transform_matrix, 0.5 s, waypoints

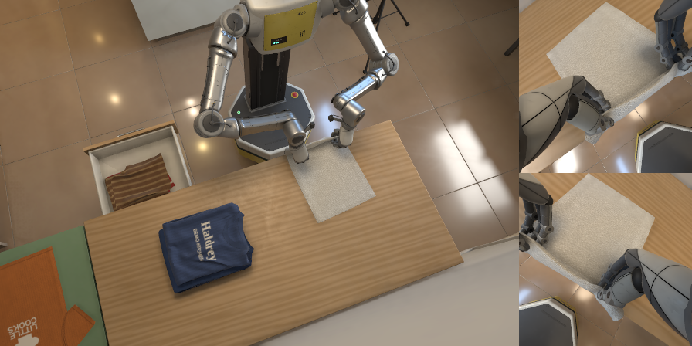R 510 -71 850, -47 9 -88, 88 9 -46, 1, tips 17 41 134, 24 59 135, 7 57 136, -12 53 130. L 503 105 845, -48 -9 -88, -88 9 47, 4, tips 17 -40 134, 25 -60 135, 7 -59 135, -12 -55 132. Base. Camera 1081 -469 2459, -31 11 -94, 33 94 0
right matrix: -0.038 0.881 -0.471 0.510 0.992 0.091 0.090 -0.071 0.122 -0.464 -0.877 0.850; gripper: 0.001; thumb: 0.017 0.041 0.134; index: 0.024 0.059 0.135; middle: 0.007 0.057 0.136; ring: -0.012 0.053 0.130
left matrix: -0.038 -0.879 -0.476 0.503 -0.992 0.090 -0.087 0.105 0.119 0.469 -0.875 0.845; gripper: 0.004; thumb: 0.017 -0.040 0.134; index: 0.025 -0.060 0.135; middle: 0.007 -0.059 0.135; ring: -0.012 -0.055 0.132
base: 0.000 0.000 0.000

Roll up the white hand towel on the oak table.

right matrix: -0.038 0.882 -0.470 0.511 0.992 0.091 0.091 -0.072 0.123 -0.463 -0.878 0.851; gripper: 0.000; thumb: 0.019 0.062 0.126; index: 0.023 0.048 0.131; middle: 0.006 0.050 0.133
left matrix: -0.037 -0.879 -0.476 0.503 -0.992 0.089 -0.087 0.105 0.119 0.469 -0.875 0.846; gripper: 0.000; thumb: 0.019 -0.061 0.126; index: 0.023 -0.050 0.131; middle: 0.006 -0.054 0.132
